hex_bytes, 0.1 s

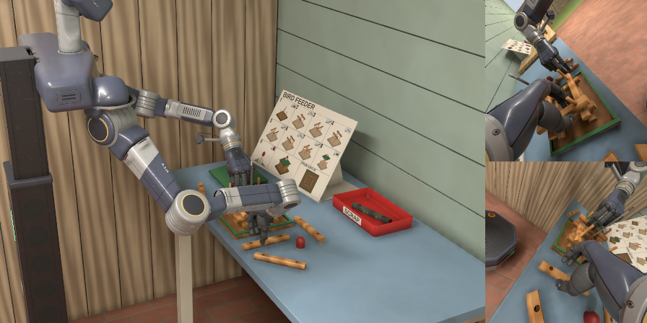R 56 982 1703, -4 99 10, -43 -10 90, 37, tips 15 21 125, 23 72 125, 6 73 126, -10 40 66, -21 39 60. L -7 937 1902, 6 100 -7, -40 9 91, 17, tips 16 -29 124, 24 -60 125, 7 -60 126, -10 -43 56, -22 -42 51. Base. Camera 1021, 0 40 92, 100 -1 0

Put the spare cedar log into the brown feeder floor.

7FD7F38237FF8027F2A307FF8268008007E08008007D6800800800800800800800800800800800800800FA97F98418198067DB80C8057E180D800800800800800800800800800
